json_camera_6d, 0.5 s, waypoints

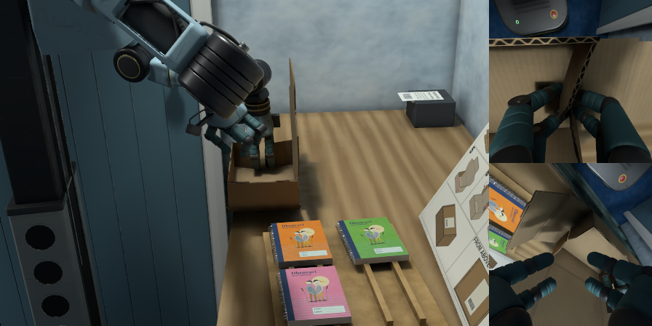R 0 -23 1212, 40 78 48, -64 -13 76, 37, tips 19 -26 111, 19 27 111, -19 26 110, -19 -26 111. L 48 -3 1462, 12 88 45, 6 -46 89, 0, tips 18 -2 123, 19 -17 131, -19 -5 131, -19 9 132. Base. Camera 610, -5 -91 -40
{"right": {"position": [0.000, -0.023, 1.212], "rotation": [-0.652, 0.613, -0.446, -0.642, -0.133, 0.755], "gripper": 0.037, "thumb": [0.019, -0.026, 0.111], "index": [0.019, 0.027, 0.111], "middle": [-0.019, 0.026, 0.110], "ring": [-0.019, -0.026, 0.111]}, "left": {"position": [0.048, -0.003, 1.462], "rotation": [-0.991, 0.078, 0.104, 0.056, -0.461, 0.886], "gripper": 0.000, "thumb": [0.018, -0.002, 0.123], "index": [0.019, -0.017, 0.131], "middle": [-0.019, -0.005, 0.131], "ring": [-0.019, 0.009, 0.132]}, "base": [0.000, 0.000, 0.000]}

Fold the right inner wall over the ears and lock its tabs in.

{"right": {"position": [0.015, -0.005, 1.146], "rotation": [-0.856, 0.504, -0.118, -0.357, -0.409, 0.840], "gripper": 0.037, "thumb": [0.019, -0.026, 0.111], "index": [0.019, 0.027, 0.111], "middle": [-0.019, 0.026, 0.111], "ring": [-0.019, -0.026, 0.112]}, "left": {"position": [0.049, 0.005, 1.464], "rotation": [-0.991, 0.085, 0.108, 0.055, -0.469, 0.881], "gripper": 0.000, "thumb": [0.019, -0.016, 0.113], "index": [0.019, -0.012, 0.131], "middle": [-0.019, 0.008, 0.124], "ring": [-0.019, -0.009, 0.124]}, "base": [0.000, 0.000, 0.000]}
